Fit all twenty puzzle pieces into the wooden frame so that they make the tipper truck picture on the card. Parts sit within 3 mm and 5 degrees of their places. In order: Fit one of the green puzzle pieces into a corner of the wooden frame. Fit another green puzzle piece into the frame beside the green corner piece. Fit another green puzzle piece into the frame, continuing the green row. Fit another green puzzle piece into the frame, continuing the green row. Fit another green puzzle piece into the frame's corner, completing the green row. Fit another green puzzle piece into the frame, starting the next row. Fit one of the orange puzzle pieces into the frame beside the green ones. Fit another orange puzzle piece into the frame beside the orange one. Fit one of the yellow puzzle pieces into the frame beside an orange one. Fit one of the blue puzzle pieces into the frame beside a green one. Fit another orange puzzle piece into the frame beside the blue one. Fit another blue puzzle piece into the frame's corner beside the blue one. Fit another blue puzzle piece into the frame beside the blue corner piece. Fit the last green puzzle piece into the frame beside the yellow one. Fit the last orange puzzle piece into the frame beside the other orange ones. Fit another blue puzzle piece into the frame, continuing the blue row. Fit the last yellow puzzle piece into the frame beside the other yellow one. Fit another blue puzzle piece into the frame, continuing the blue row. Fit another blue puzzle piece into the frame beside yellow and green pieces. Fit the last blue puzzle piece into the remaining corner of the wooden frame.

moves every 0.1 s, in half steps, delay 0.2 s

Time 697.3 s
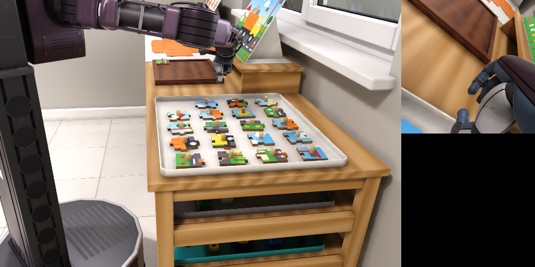C525 R521589532499600502496498600013t514522590i514557592m505537562r491534556l482532550e499531449

R592498432498520500500e498494494
R592498432498520498500
R590502436498520498500
R584508439498518500500
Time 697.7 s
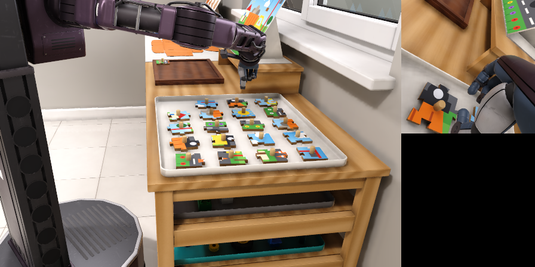C525 R540589519499600501510499599013t514522590i514557592m505537562r491534556l482532550e498530446

R571514450498516500500
R555522461498512498500
R536526474498508498500
R519526485
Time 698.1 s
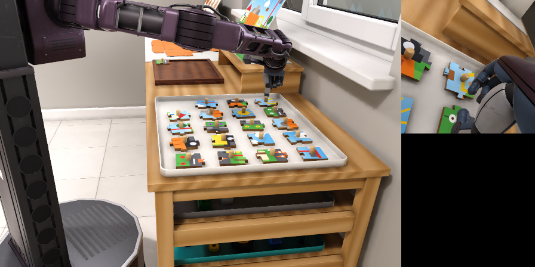C525 R557590506499600501523499597013t514522590i514557592m505537562r491534556l482532550e499532449

R506516494498502500500
hold
R498500502
hold
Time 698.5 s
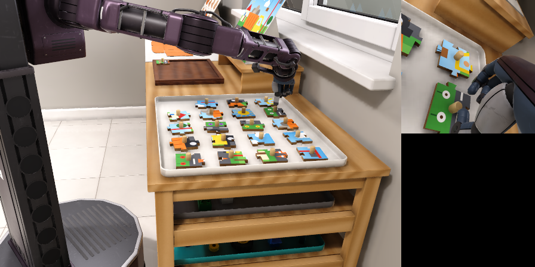C525 R562595502500600500526500596013t514522590i514557592m505537562r491534556l482532550e500535453

hold
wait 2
R496496500
hold
hold
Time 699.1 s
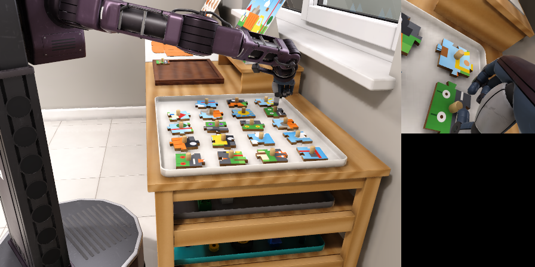C525 R562595502500600500527500596013t514522590i514557592m505537562r491534556l482532550e500535453

hold
R500510504
R502520506t500502500i500499500
R502528504t500503499i500497499r500500499
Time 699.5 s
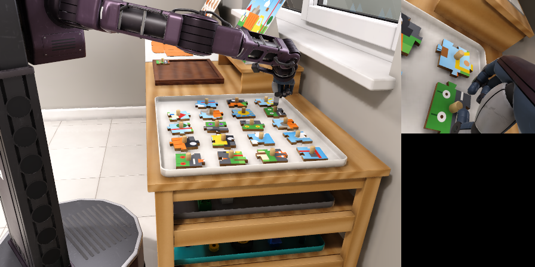C525 R562595502500600500527500596013t514522590i514557592m505537562r491534556l482532550e500535453

R500528502t500504500i500495500r500501500
R498520500r500501500
R496512500t500502501i500496501r500500501
R496504500500500498500t500502500i500495500
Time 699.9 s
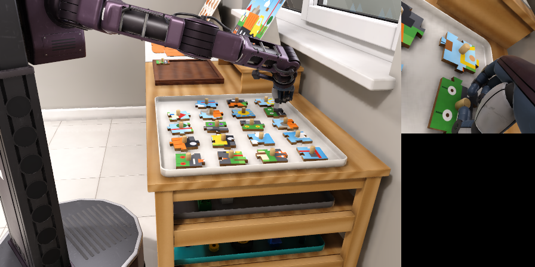C525 R563601503500600500527500596008t514525590i515554591m505537562r492534555l482532550e500538456

Rt500502500i500495500
R498498500t500502500i501495500
Rt500499500i500499499r500500499
Rt501502499i501497498m500500499r500500498l500501499
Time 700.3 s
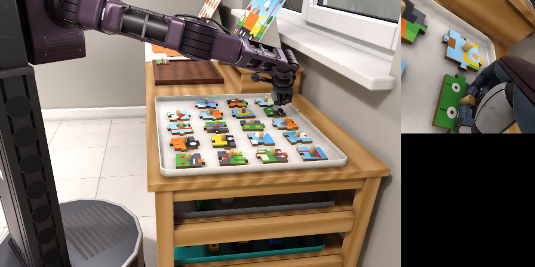C525 R563602503500600500527500596004t514527591i515549592m506537562r492534556l482532550e500539456

R498488500t501503498i501497497m500500497r500500497l501500498
R498470500t501505498i501495498l501500498
R490452505m500500497r500500498l501500498
R473440516m500500497r500500498l500500498e494462466
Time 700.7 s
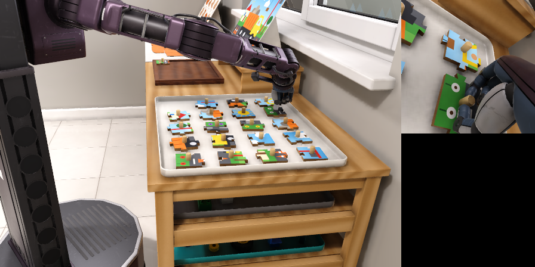C525 R563601503500600500527500596003t515527590i516548591m506537560r492534554l482533548e500539456

R448444531r500500498e491460455
R425460549502498500500m500500497r500500498l500500498e489468457
R408478562
R404490566500498502500m500500498r500501498l500501499
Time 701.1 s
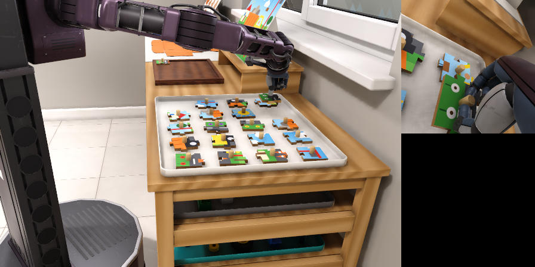C525 R556590507501600500527500596002t515527590i516548592m506537557r492534551l482533546e499532449

R403496570500498502500
R407498574
R409498576502496500500
R409498578r500501499l500501499
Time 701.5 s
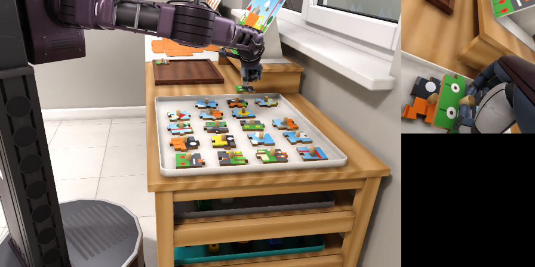C525 R538588520501600500525500597002t515527590i516548592m506537555r492534550l482534545e497529444

R413498579
R415498581500498502500e517498547
R417500585e520498563
R418500587500496502500e519502573
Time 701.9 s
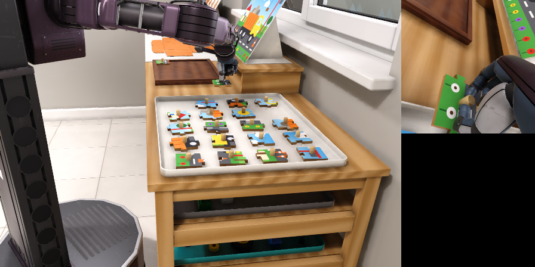C525 R520588536501600500524500597002t515527590i516548592m506537555r492535549l482535544e499529449

R422500587e515514575
R424498589e513512585
R428498592502498500500e506516591
R428498594e502514596
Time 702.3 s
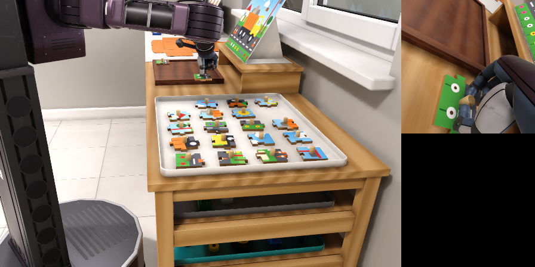C525 R504588553500600500522500598002t515527590i516548592m506537555r492535549l482535544e503530463

R430498594500498500500
R434500596500498498500
R438496598
R440498600500496500500
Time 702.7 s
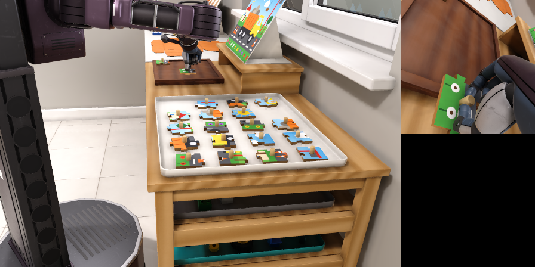C525 R490588572500600500520500598002t515527590i516548592m506537555r492535549l482535544e504533483

R442498601e465506604
R446498601e457502604
R447498605502498498500e450500601
R451498607e440504600
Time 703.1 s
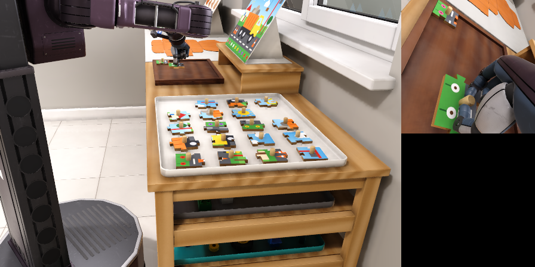C525 R478588592499600499518501598002t515527590i516548592m506537555r492535549l482535544e498535504

R455498603502498498500e434504592
R460500600502498500500e426504588
R464504590502498500500
R471510576502498498500
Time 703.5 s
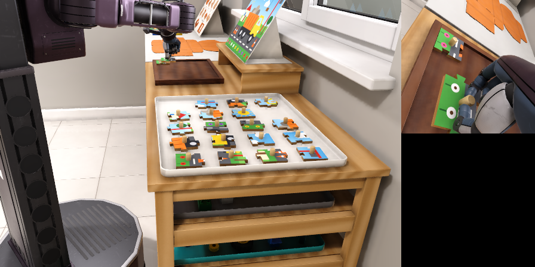C525 R469588614500600499517501599002t515527590i516548592m506537555r492535549l482535544e486535524

R481518555502498498500
R490524533
R497522516
hold
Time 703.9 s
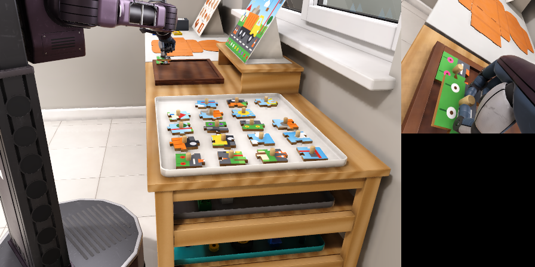C525 R463591628499600500516500599002t515527590i516548592m506537555r492535549l482535544e471537538

R500502500
hold
hold
hold
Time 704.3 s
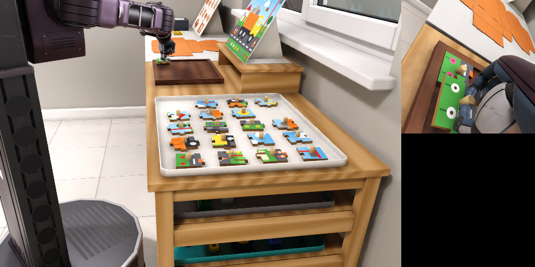C525 R463593629500600500515500599002t515527590i516548592m506537555r492535549l482535544e468539540

hold
R500500498
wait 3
R498506498
R496512498502500498500
R496516498
R496512500
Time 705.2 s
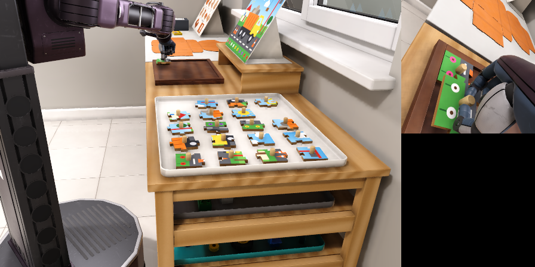C525 R463594629500600500515500599002t515527590i516548592m506537555r492535549l482535544e468539539

R498512500
R498510500
hold
hold
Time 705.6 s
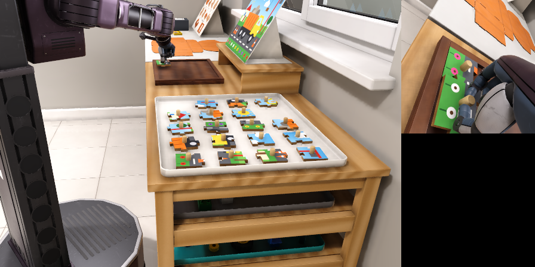C525 R463597629500600501516499599002t515527590i516548592m506537555r492535549l482535544e468541539

hold
R498504498
R498510498t500503499i500497499
Rt500501500i500499500
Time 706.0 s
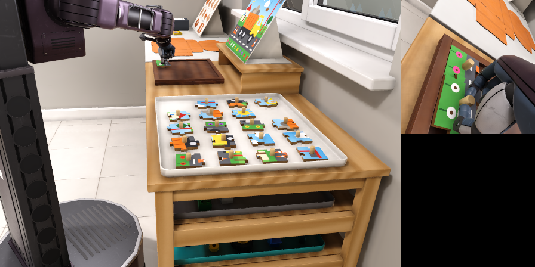C525 R463598629501600501516499599002t515527590i516548592m506537555r492535549l482535544e468542539

Rt500499500i500501500
R498500500t500497500i500503500
Rt500495500i500505499
Rt499492501i499509499m500499503r500499502l500500501
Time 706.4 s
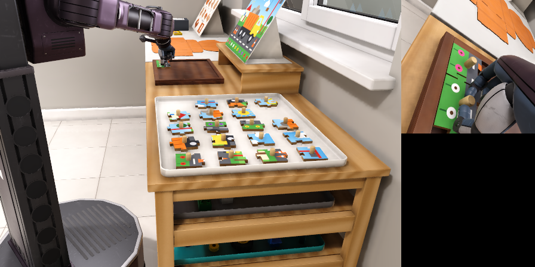C525 R463599628500600501515499599004t515526590i515549592m506537555r492535549l482535544e467542539

Rt500497500i499506500m500500505r500499504l501498503
Rm500500505r500499503
Rm500500505l500499502
Rt500501500r500500502l500500501
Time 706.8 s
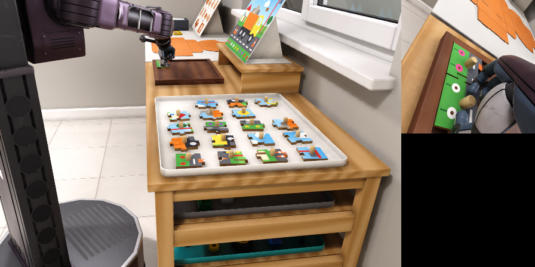C525 R463599629500600501516499599014t514520591i515557591m506537558r492534551l482533546e467542539

R498494500r500500503l500500501
R498480500r500500502l500500501
R500462494r500500502l500500501
R512452473500496500500l500500501
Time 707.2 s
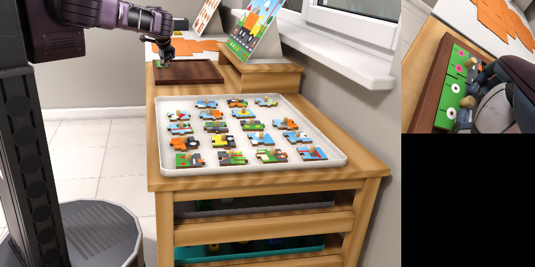C525 R463599629500600501516499599012t515521591i514557592m506536562r492534554l482533547e467542539

R525452447500494500500l500500501e573466448
R541468418500490500500l500500502
R548484403500488500500
R553494393498488500500
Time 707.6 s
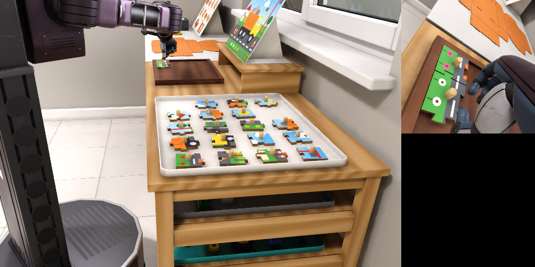C525 R466590622501600502513498599012t515522591i514557592m506536562r492534555l482533549e476538534

R553498393498488502500
R553500391498486502500e561494398
R553502391498486502500e553488391
R551500393498488500500e543486390
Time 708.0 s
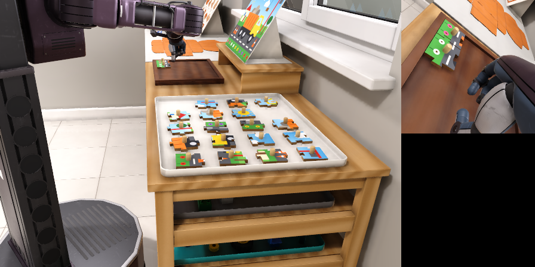C525 R477589601501600502505498600012t515522591i514557592m506536562r492534555l482533550e492536516

R551502393498488500500
R551500393498486500500
R553500393498486502500
R553500393498488502500
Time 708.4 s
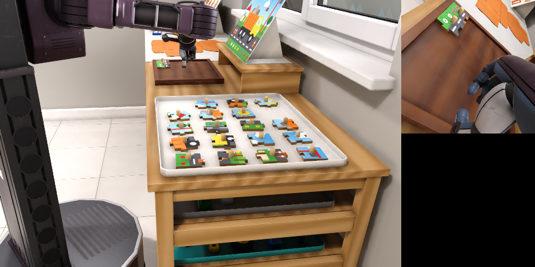C525 R488589580501600502496498600012t515522591i514557592m506536562r492534555l482533550e502534494

R553500395498488500500
R553500393498488500500
R553500393500486500500e490488407
R551500395500486502500
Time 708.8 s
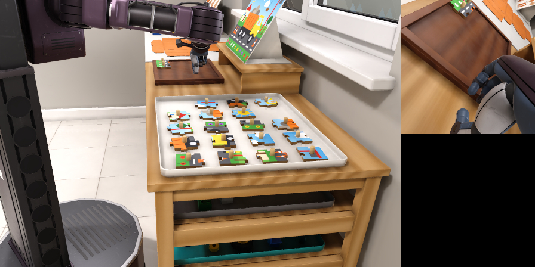C525 R499589558501600501487499599012t515522591i514557592m506536562r492534555l482533550e504533472

R553500395498488500500
R553500395498488500500
R553500393498488500500
R553500395498488500500
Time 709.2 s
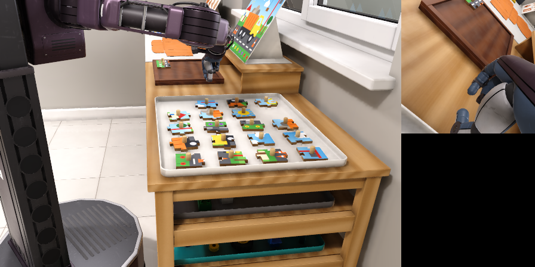C525 R510589537500600501478499598012t515522591i514557592m506536562r492534555l482533550e501531454

R553500397498488500500
R553500397500486500500
R553500395500486500500
R553500397498488500500
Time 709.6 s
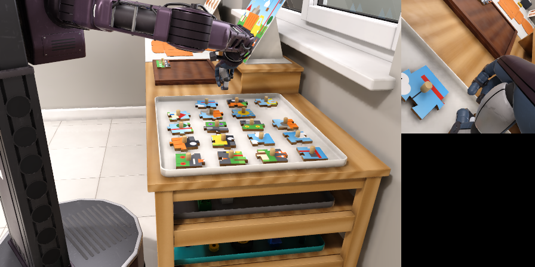C525 R521589515500600501470499595012t515522591i514557592m506536562r492534555l482533550e496530441

R553500397498488500500e489490483
R550502401498488500500
R546506407498488498500
R539516422498490500500
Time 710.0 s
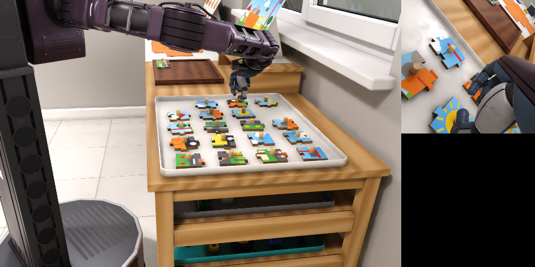C525 R533589494500600501462499592012t515522591i514557592m506536562r492534555l482533550e493529436

R530524438498492500500
R520528461
R511526477
R505516490498498498500
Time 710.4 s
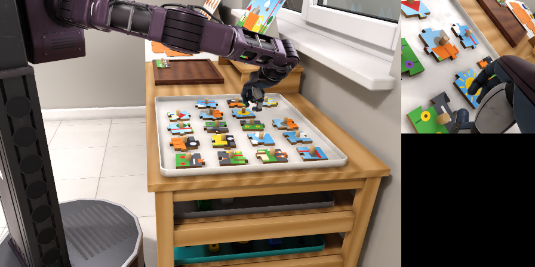C525 R540593479500600501456499590012t515522591i514557592m506536562r492534555l482533550e494531437

hold
hold
hold
hold
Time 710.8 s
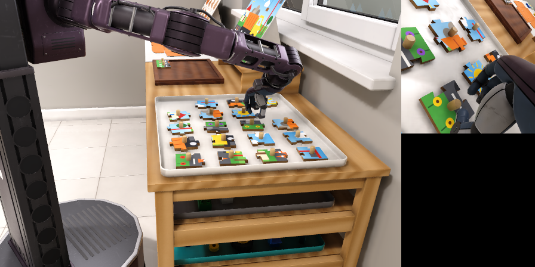C525 R541596477500600500455500589012t515522591i514557592m506536562r492534555l482533550e494532439

hold
R498498504
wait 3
R494508502
R490518501500500502500t500502500
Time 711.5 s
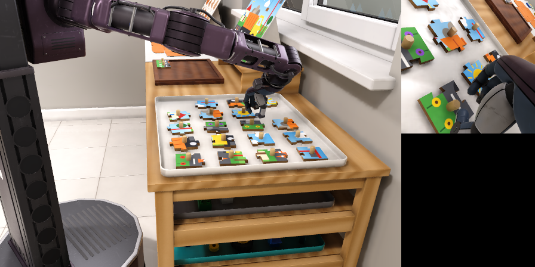C525 R541595477500600500455500589012t515522591i514557592m506536562r492534555l482533550e494532439

R492526499t500503499i500497499m500500499r500500499l501500499
R496528500t500505500i501495500m499500500r500499500l501500500
R498522502
R498512502i501495500m500500501r500500501
